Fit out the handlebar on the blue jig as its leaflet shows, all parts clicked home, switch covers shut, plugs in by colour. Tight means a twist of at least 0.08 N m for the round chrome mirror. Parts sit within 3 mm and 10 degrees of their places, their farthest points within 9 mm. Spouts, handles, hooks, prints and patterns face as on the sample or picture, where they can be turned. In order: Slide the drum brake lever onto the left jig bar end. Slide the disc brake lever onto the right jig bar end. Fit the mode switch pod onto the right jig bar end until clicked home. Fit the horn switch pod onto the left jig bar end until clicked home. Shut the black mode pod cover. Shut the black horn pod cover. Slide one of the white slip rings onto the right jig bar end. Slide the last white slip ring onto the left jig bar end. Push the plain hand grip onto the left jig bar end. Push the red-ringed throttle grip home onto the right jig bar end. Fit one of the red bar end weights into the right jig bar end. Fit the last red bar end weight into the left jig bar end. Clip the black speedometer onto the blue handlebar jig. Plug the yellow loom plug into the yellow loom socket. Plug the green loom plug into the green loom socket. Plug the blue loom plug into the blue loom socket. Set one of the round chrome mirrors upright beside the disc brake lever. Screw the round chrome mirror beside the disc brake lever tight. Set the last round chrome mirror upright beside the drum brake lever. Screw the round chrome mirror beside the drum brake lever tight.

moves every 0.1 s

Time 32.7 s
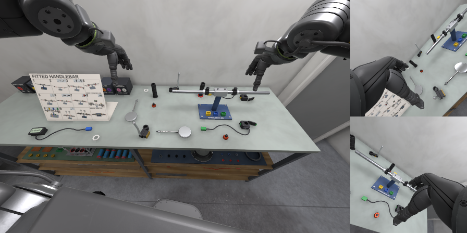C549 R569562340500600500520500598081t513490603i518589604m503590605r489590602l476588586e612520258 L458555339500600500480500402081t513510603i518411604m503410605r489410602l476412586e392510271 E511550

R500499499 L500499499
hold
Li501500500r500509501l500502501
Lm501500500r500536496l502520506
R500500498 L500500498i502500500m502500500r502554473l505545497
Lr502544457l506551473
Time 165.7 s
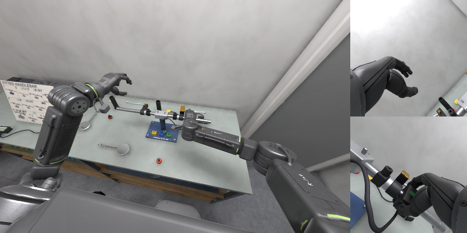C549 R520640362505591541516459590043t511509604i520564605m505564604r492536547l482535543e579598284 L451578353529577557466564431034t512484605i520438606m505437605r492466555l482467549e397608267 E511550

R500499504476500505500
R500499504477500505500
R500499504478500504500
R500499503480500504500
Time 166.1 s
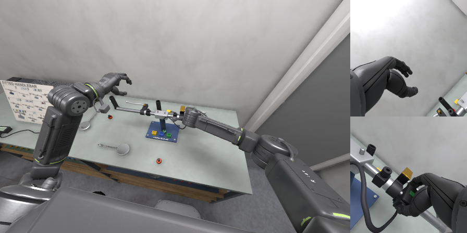C549 R520639362500599516517484597043t512508604i520564605m505563604r492536547l482535543e577594287 L450578353529577557466564431034t512484605i520438606m505437605r492466555l482467549e397608267 E511550

R500499503484500503500
R500500502490500502500
hold
hold
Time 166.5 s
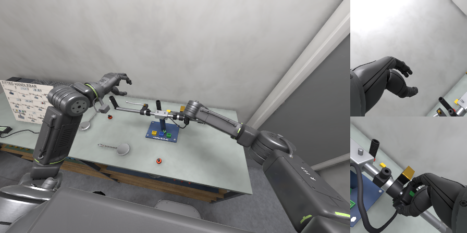C549 R520639362497600502517499599043t512508604i520564605m505563604r492536547l482535543e576592288 L450578353529577557466564431034t512484605i520438606m505437605r492466555l482467549e397608266 E511550

hold
hold
R499500500
R498500500499501500500
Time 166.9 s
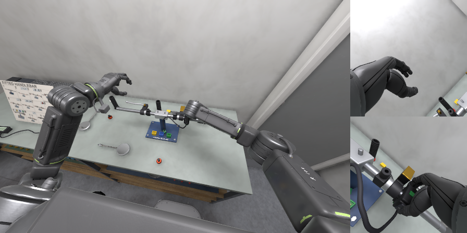C549 R520639362497600502517499599043t512508604i520564605m505563604r492536547l482535543e576592289 L450578353529577557466564431034t512484605i520438606m505437605r492466555l482467549e397608267 E511550

R497500501
R496500501
R495500501
R494500501
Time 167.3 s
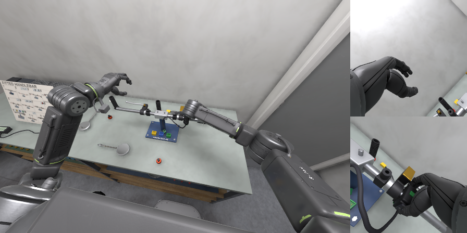C549 R519639362497600501518500598043t512508604i520564605m505563604r492536547l482535543e574591289 L450578353529577557466564431034t512484605i520438606m505437605r492466555l482467549e396608267 E511550

R493500501
R493500501
R494500501
R493500501t508541487
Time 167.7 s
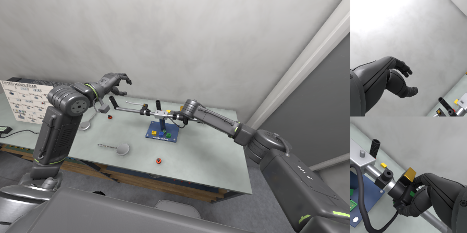C549 R518639363497600501518500598043t511508604i519564605m505563604r492536547l482535543e573591290 L450578353528577558466564431034t512484605i520438606m505437605r492466555l482467549e396608267 E511550

R492500501e494496504
R490500502
R499500500
hold
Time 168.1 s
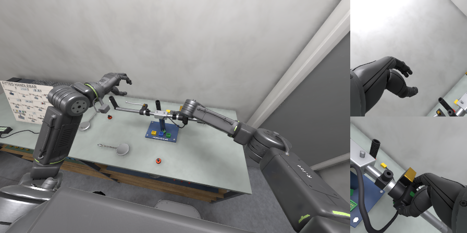C549 R517639363497600501518500598043t511508604i519563605m504563604r492536547l482535543e572591290 L450578353528577558466564431034t512484605i520438606m505437605r492466555l482467549e396608267 E511550

hold
hold
hold
hold
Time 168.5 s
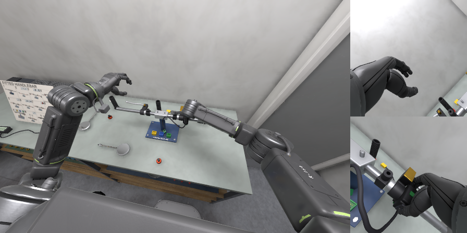C549 R518639362497600501518500598043t512508604i519563605m505563604r492536547l482535543e574591290 L450578353529577557466564431034t512484605i520438606m505437605r492466555l482467549e396608267 E511550

L510514499499502500500
L520530499497505500500
L531545498496508500500
L536552497495509500500
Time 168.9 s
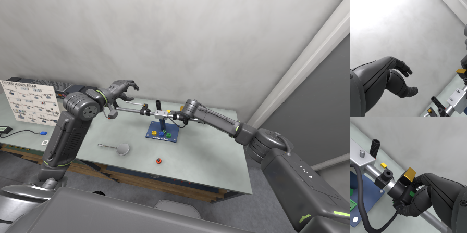C549 R518639362497600501518500598043t512508604i519563605m505563604r492536547l482535543e574591290 L458588353532578553462562432034t512484605i520438606m505437605r492466555l482467549e398611265 E511550

L539555494495509499500
L541556491495509498500
L541555486494510497500
L542553482494510496500
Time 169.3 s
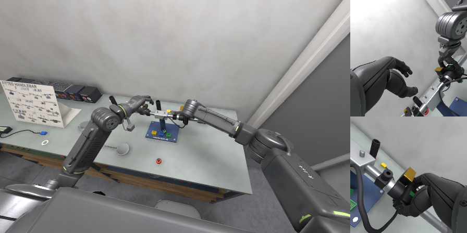C549 R518639362497600501518500598043t512508604i519563605m505563604r492536547l482535543e573591290 L471607350539581545455559432034t512484605i520438606m505437605r492466555l482467549e404617261 E511550

L541551476494509495500
R497500500500500500500 L542549472494508493500
L542546468493508491500e521516475
L542543465492507490500e521514474
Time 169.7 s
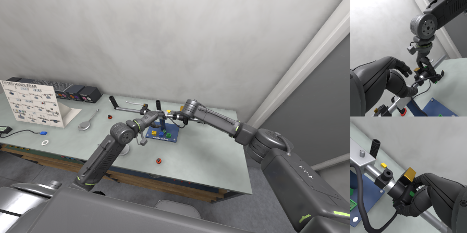C549 R518639362497600501517500598043t512508604i519563605m505563604r492536547l482535543e573591290 L486623340549580535454557432034t512484605i520438606m505437605r492466555l482467549e410622253 E511550

Re496503499 L543539462491506488500
L544536460490505486500
L544531458489504483500
L543527459488503481500
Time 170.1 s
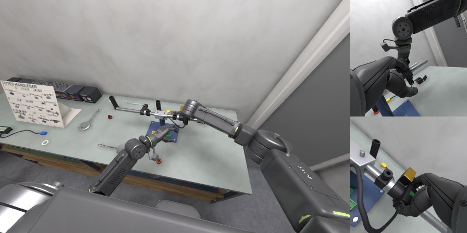C549 R518640362497600501517500599043t512508604i519564605m505563604r492536547l482535543e573591289 L501635326563574522459556428034t512484605i520438606m505437605r492466555l482467549e417626244 E511550

L539521462487502480500
L536516466487500479500
L531511471486499479500
L529508475486498479500
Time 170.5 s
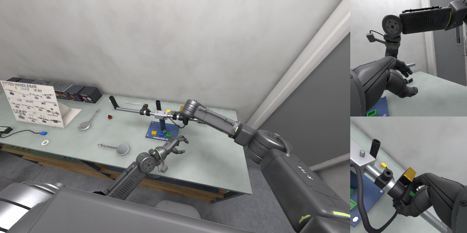C549 R518640363497600501517500599043t512508604i519564605m505563604r492536547l482535543e573592290 L514640315579560512472552419034t512484605i520438606m505437605r492466555l482467549e422627237 E511550

L525505480486497480500
L523503483486497480500
L521501486486496480500
L519500489486496480500
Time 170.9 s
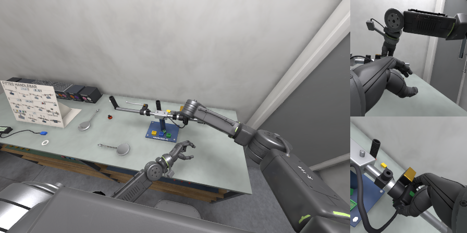C549 R518640363497600501517500599043t512508604i520564605m505563604r492536547l482535543e573592290 L522641309591541507487543411034t512484605i520438606m505437605r492466555l482467549e424628236 E511550

L517500492485496480500
L515500495485496481500
L513499497485495481500
L512499499486495481500
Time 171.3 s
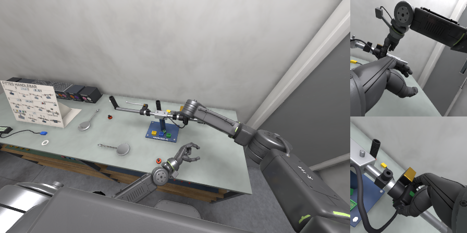C549 R518640363497600501517500599043t512508604i520564605m505563604r492536547l482535543e573592289 L528640307597521506500528404034t512484605i520438606m505437605r492466555l482467549e423628242 E511550

L511498501486494481500
L510497502486494481500
L509497504486494481500
L508497505486495480500
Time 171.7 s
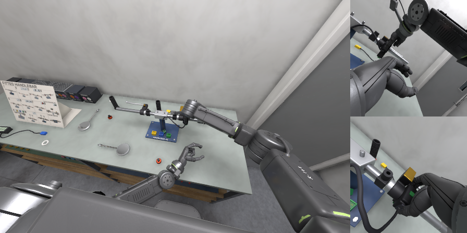C549 R518640363497600501517500599043t512508604i520564605m505563604r492536547l482535543e573592289 L532639308599501511511510401034t512484605i520438606m505437605r492466555l482467549e426629247 E511550

L507498506486495480500
L506499507486494480500
L505499507486494481500
L504499509486494481500
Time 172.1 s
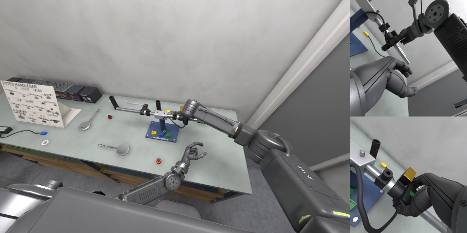C549 R518640363497600501517500599043t512508604i520564605m505563604r492536547l482535543e573592289 L534638311596481519518490402034t512484605i520438606m505437605r492466555l482467549e430630249 E511550

L504500509486494480500
L503501510487494480500
L503501511487494480500
L502501512487494480500
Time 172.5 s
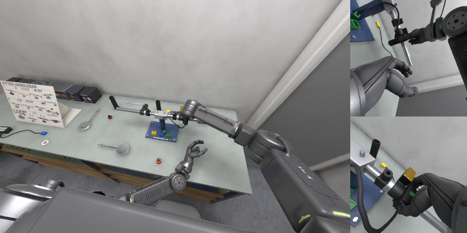C549 R518640363497600501517500599043t512508604i520564605m505563604r492536547l482535543e573592289 L535637315588463530520471406034t512484605i520438606m505437605r492466555l482467549e436632250 E511550

L502501512487493480500
L501502512487493480500
L500502512487493480500
L500503512487493480500
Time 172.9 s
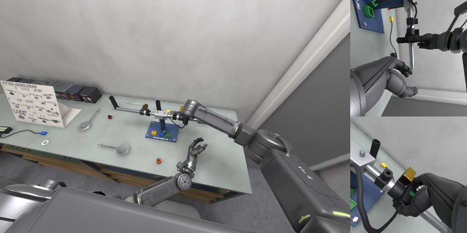C549 R518640363497600501517500599043t512508604i520564605m505563604r492536547l482535543e573592289 L536638320575450543518452414034t512484605i520438606m505437605r492466555l482467549e443632251 E511550

L500503512488493480500
L500504512488493480500
L500504512488493479500e520500504
L499505512488492479500e520500504
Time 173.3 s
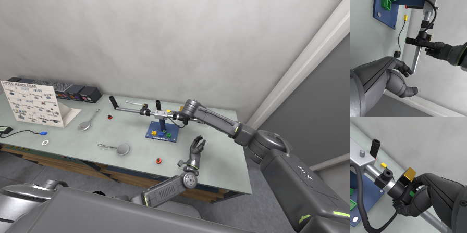C549 R518640363497600501517500599043t512508604i520564605m505563604r492536547l482535543e573592289 L536639325558441556511437423034t512484605i520438606m505437605r492466555l482467549e449632251 E511550

L499505511489492479500
L499505511489492479500
L499506510489492479500
L499507510489492479500e517497511
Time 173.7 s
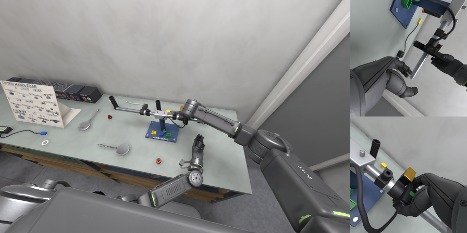C549 R518639362497600501517500599043t512508604i520564605m505563604r492536547l482535543e573591289 L535640329537438569501426433034t512484605i520438606m505437605r492466555l482467549e456632252 E511550

L499507509490492479500e514496518
L498507510490491480500e512495524
L498508510490491479500e513495523
L497508511490491479500e512494523
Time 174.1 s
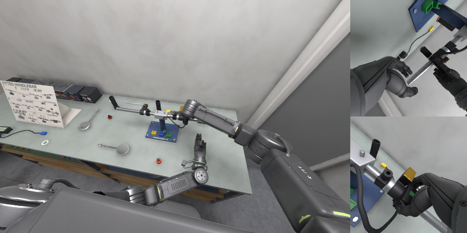C549 R518639362497600501517500599043t512508604i520564605m505563604r492536547l482535543e573591289 L534643332515440579489420441034t512484605i520438606m505437605r492466555l482467549e461631258 E511550

L496508513490491479500e511493524
L494507516491491479500e509492525
L490506522491491480500e505491528
L485505528492492482500e500491529
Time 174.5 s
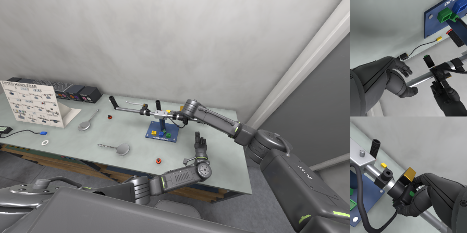C549 R518639362497600501517500599043t513508604i520564605m505563604r492536547l482535543e573591289 L532646339493448585475418448034t512484605i520438606m505437605r492466555l482467549e464628266 E511550

L480502534494495488500e494492528
L478498537e490493524
L482493536e491493521
L488489534e496493519
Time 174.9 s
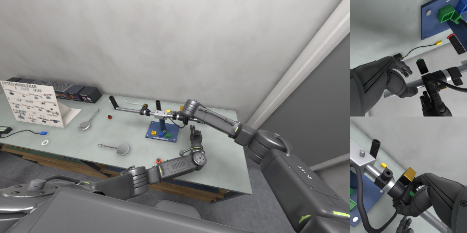C549 R518640362497600501517500599043t512508604i520564605m505563604r492536547l482535543e573592289 L526646351487452587471418450034t512484605i520438606m505437605r492466555l482467549e462626274 E511550

L493486530e500493517
L497486526e503493515
L498489517
hold
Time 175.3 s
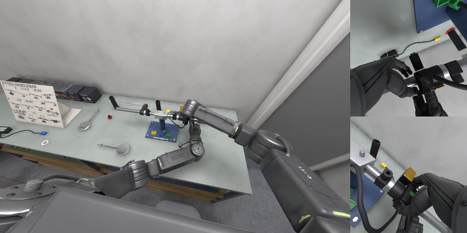C549 R518639362497600501517500599043t512508604i520563605m505563604r492536547l482535543e573591289 L525642359487452587471418451034t512484605i520438606m505437605r492466555l482467549e462624279 E511550

hold
L498499500
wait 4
L497500500
L496500500
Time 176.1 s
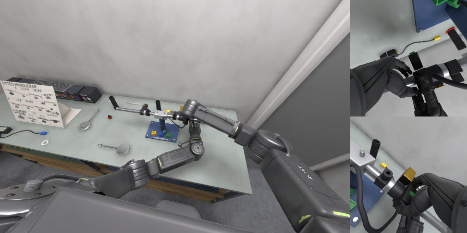C549 R518639362497600501517500599043t512508604i520564605m505563604r492536547l482535543e573591289 L525642359487452587471418451034t512484605i520438606m505437605r492466555l482467549e461623280 E511550

hold
hold
hold
Rt505539489i498484497m500482492 Lt501497500i500504500m500503500
Rt504533492i498487498m500485493 Lt501495500i500506500m500505500
